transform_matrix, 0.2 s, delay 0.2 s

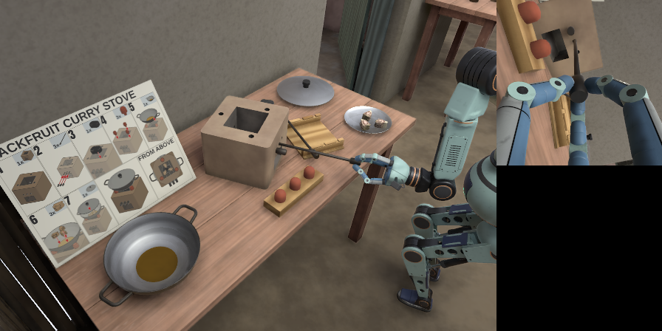R 389 341 110, 98 18 6, 9 -70 70, 14, tips 0 -15 146, 11 9 146, -14 6 146. Base. Camera 252 1271 899, 37 -64 -68, -87 -50 0
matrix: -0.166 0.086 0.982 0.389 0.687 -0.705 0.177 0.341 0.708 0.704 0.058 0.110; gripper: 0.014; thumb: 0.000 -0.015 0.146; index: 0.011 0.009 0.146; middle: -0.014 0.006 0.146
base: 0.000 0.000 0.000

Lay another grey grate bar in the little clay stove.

matrix: -0.175 0.089 0.981 0.396 0.691 -0.699 0.186 0.342 0.702 0.710 0.061 0.111; gripper: 0.000; thumb: 0.000 0.004 0.135; index: -0.011 -0.007 0.128; middle: 0.011 -0.010 0.127
